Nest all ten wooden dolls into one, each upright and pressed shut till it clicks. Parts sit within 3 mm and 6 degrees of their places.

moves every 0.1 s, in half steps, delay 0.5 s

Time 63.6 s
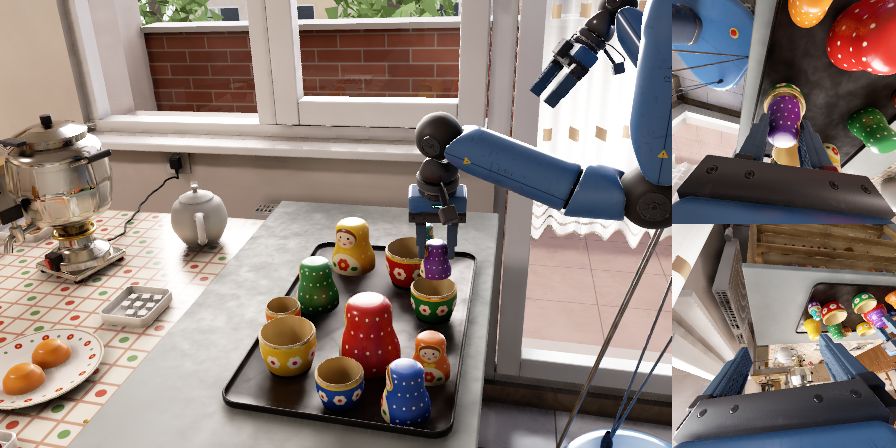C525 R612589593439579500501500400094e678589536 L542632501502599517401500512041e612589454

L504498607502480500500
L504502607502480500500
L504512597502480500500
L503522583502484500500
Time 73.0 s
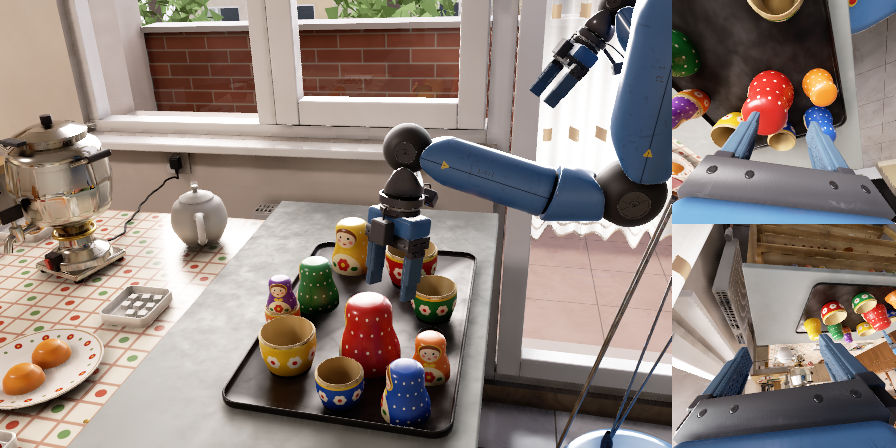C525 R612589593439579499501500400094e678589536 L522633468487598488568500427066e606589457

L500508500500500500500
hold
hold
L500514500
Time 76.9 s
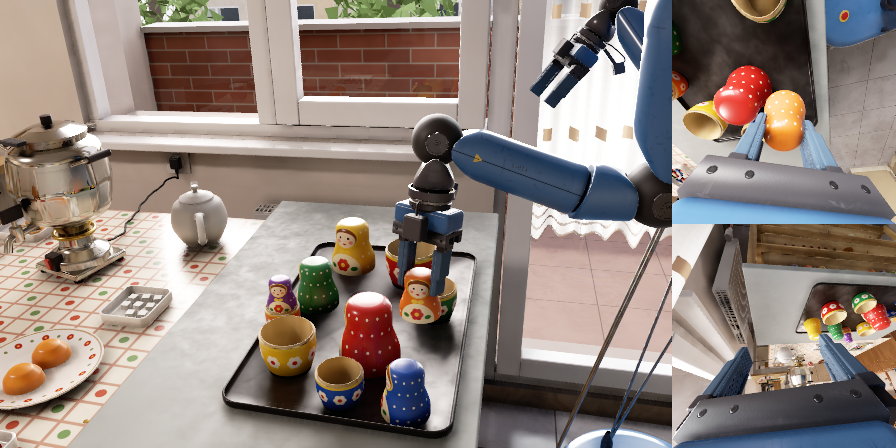C525 R612589593439579500501500400094e679589536 L529627464488598487575500434048e612589455

L437490538500534500500
L437492538500536502500
L436494536500536502500
L436496536500534500500
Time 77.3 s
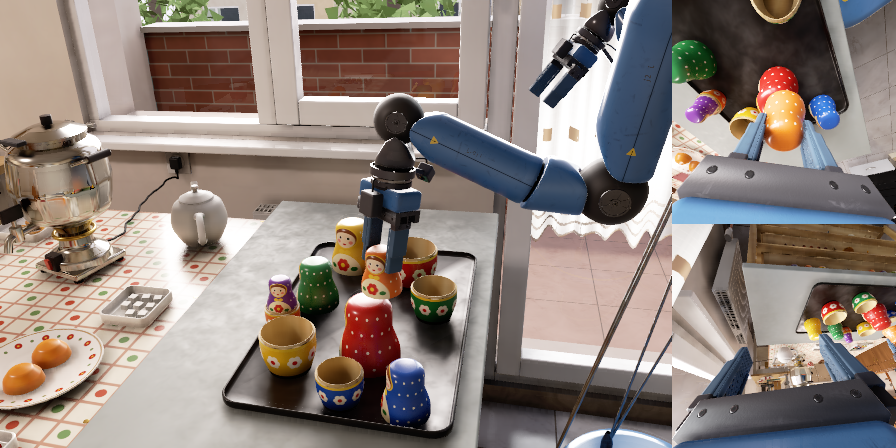C525 R612589593439579500501500400094e678589536 L515621473486598490554500416048e597588459

L438498538502534500500
L438500538502534502500
L436506536500534502500
L436510536500534500500
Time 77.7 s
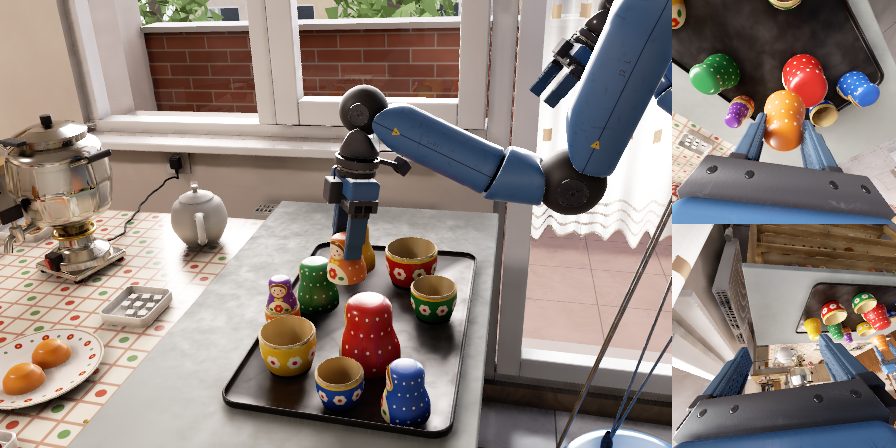C525 R612589593439579500501500400094e678589536 L500619481483598494530500405048e584585463

L442516533500532500500
L451524529500528502500
L466528522500520502500
L480528512500512502500
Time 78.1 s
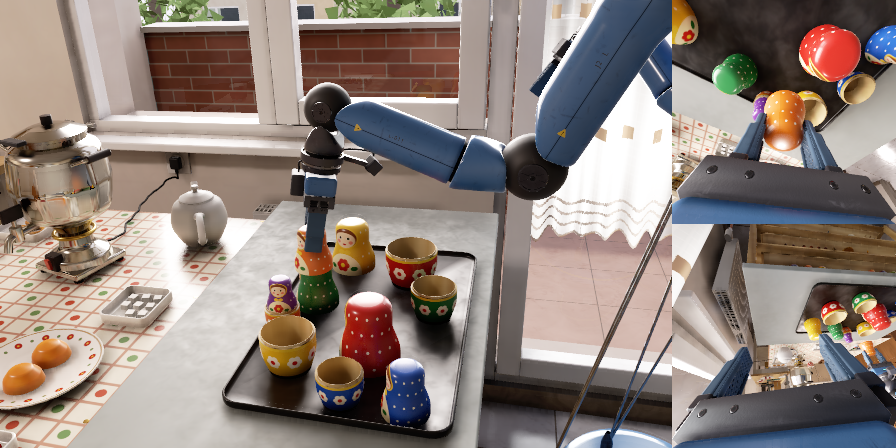C525 R612589593439579500501500400094e678589536 L486619489483598500504500400048e571580467

L493518504
hold
L502498500500500500500
hold
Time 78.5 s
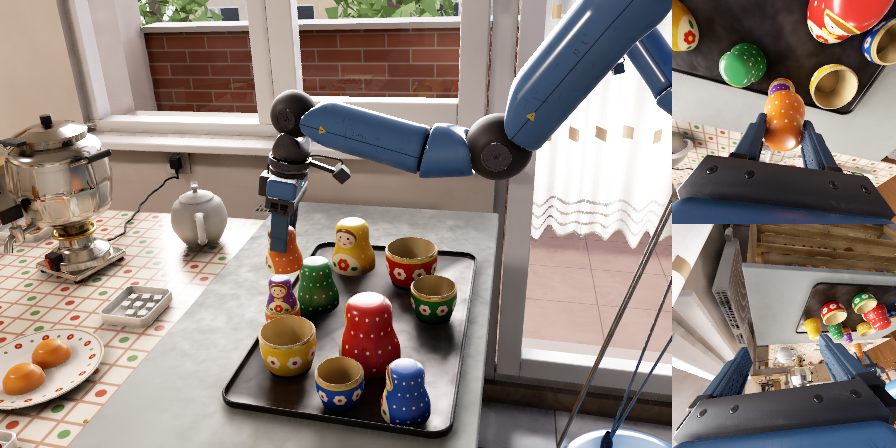C525 R612589593439579500501500400094e678589536 L473623497483599503479500402048e560574471

L500502500
L500520502
L502538502
L502554502
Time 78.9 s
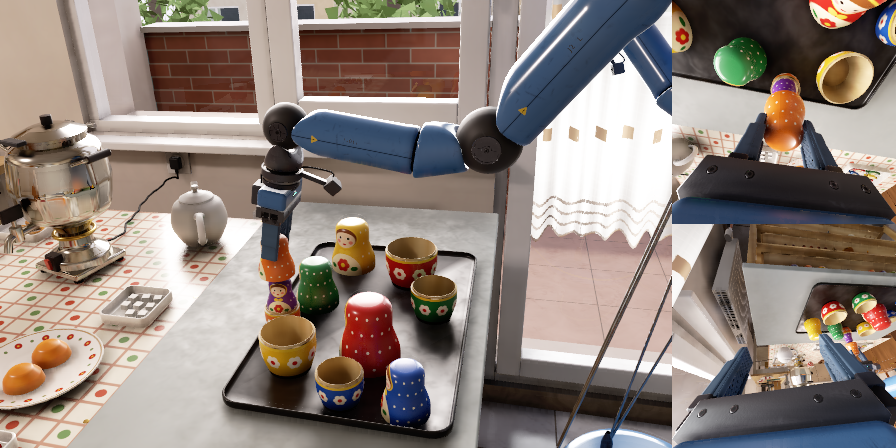C525 R612589593439579499501500400094e678589536 L471627498483598505474500403048e557572472

L502562500
L500552500
L500536500
L502522500
